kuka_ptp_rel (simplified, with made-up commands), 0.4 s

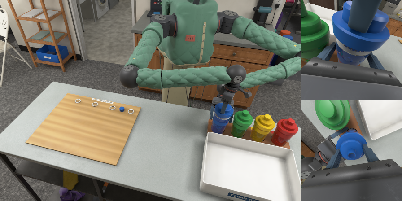R joints 85 31 -80 108 -92 98 -154, 720 -20 211, 0 0 -100, 76 -64 0, 66. L joints 85 37 -110 127 -3 -65 -81, 719 -19 117, 85 -40 -34, -42 -91 0, 92. Torso joints 738. Base. Camera 1441 -554 987, -73 14 -67, 18 98 1

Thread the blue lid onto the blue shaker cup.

R: PTP_REL {A1 -0.96, A2 0.22, A3 -1.35, A4 0.15, A5 -1.31, A6 -1.54, A7 -0.12}
R: GRIP(55.8)
L: PTP_REL {A1 -0.23, A2 -0.05, A3 -0.09, A4 -0.14, A5 -0.30, A6 0.03, A7 0.10}
SET_torso({t1 2.8})
